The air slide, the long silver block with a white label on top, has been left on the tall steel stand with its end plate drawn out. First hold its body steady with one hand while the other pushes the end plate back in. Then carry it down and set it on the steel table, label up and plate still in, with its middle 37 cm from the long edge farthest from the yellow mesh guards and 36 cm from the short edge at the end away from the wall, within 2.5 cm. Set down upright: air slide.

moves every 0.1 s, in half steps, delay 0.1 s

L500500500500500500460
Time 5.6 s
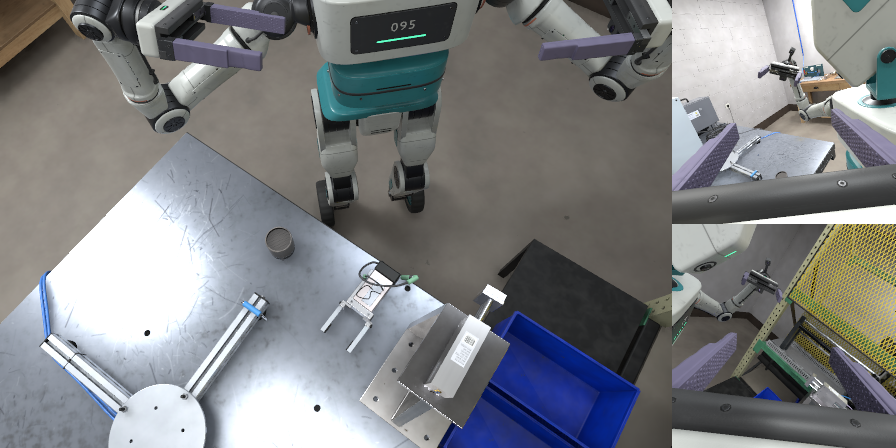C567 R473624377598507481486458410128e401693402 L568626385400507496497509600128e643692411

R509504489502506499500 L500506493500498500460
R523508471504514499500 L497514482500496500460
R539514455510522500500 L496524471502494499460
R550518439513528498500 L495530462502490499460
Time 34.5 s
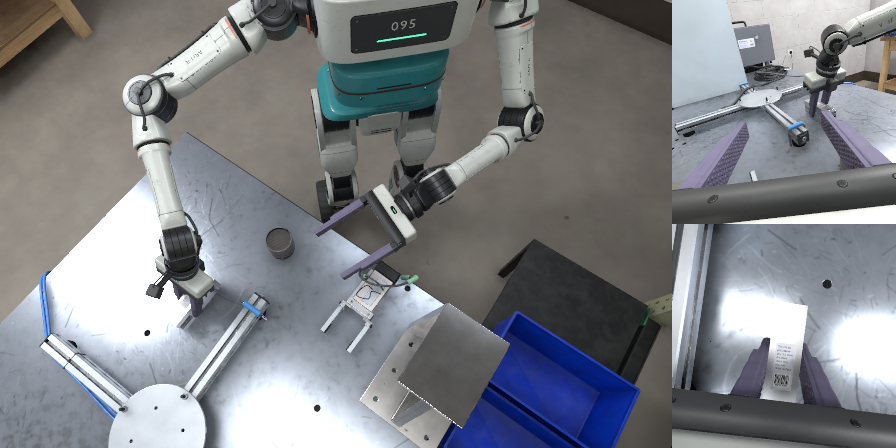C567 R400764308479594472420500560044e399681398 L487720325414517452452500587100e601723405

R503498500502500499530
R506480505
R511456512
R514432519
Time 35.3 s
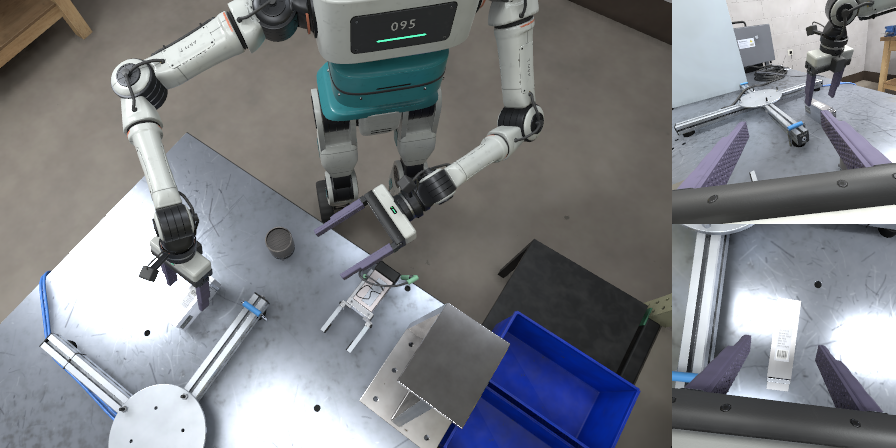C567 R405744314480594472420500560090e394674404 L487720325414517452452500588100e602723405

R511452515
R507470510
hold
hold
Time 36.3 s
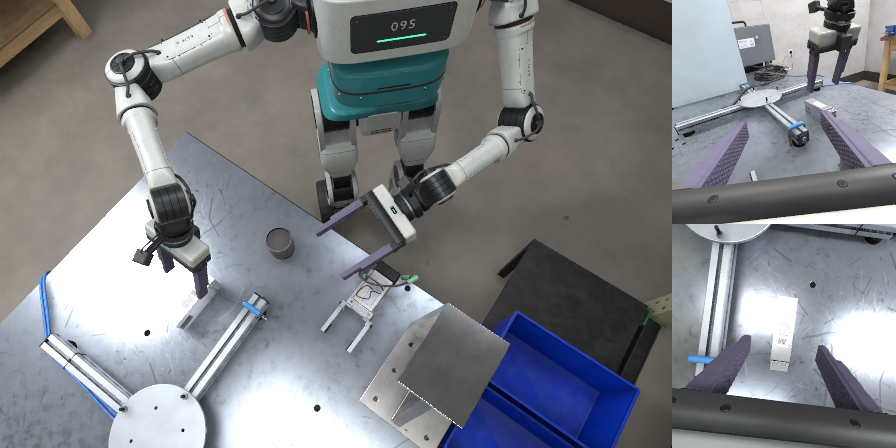C567 R407735316480594473420500560090e394672405 L487720325414518452452500587100e602723405

hold
hold
hold
hold
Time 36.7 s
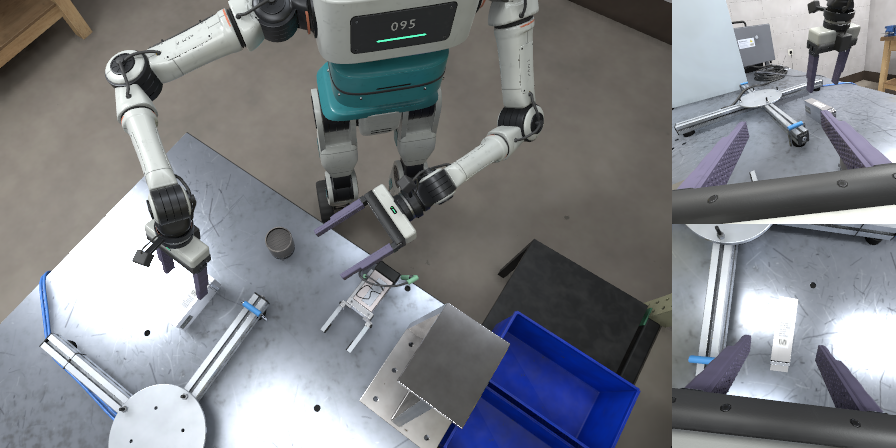C567 R407735316480594473420500560090e394672405 L487720325414518452452500587100e601723405

hold
hold
hold
hold
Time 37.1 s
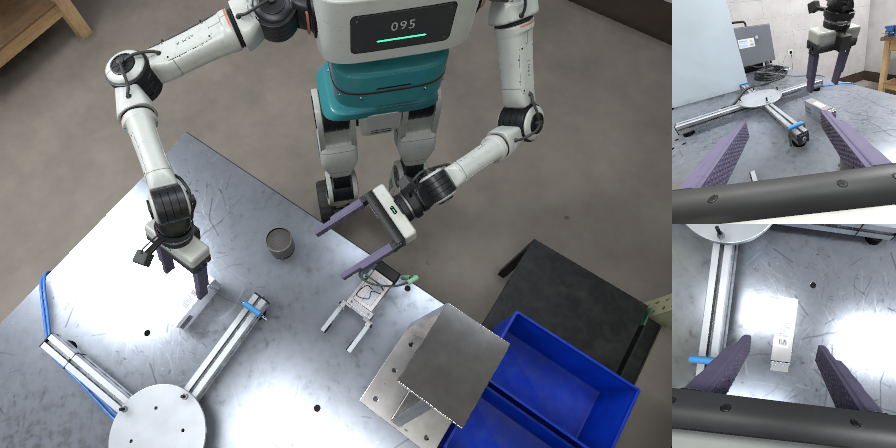C567 R407735316480594473420500560090e394672405 L487720325414518452452500587100e601723405

done
